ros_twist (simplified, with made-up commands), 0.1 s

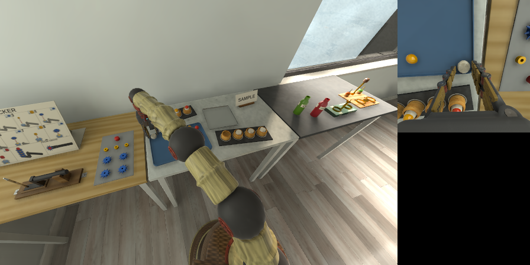R 573 574 51, 0 1 -100, -44 90 1, 44. Base. Camera 55 209 728, 64 8 -77, 13 -99 0

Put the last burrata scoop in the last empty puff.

twist: {linear: {x: 0.004, y: 0.007, z: -0.017}, angular: {x: 0.00, y: 0.00, z: 0.00}}
gripper: {position: 0.027}
cmd_vel: {linear: {x: 0.000, y: 0.000}, angular: {z: 0.00}}
